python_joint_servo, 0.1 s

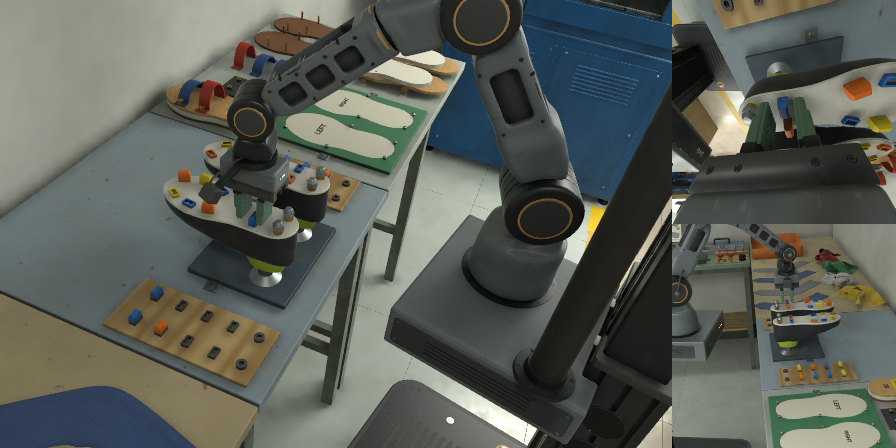R joints -27 24 107 0 49 106, 449 199 177, -1 0 -100, 98 19 -1, 26. Torso joints 546. Base. Camera -41 811 830, 36 -67 -65, -83 -55 10
arm.servo_j([-0.473, 0.424, 1.869, 0.002, 0.857, 1.853])
arm.gripper.move(0.026)
torso.move(0.546)
base.move(0.000, 0.000, 0.000)

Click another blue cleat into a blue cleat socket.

arm.servo_j([-0.506, 0.449, 1.776, 0.002, 0.927, 1.887])
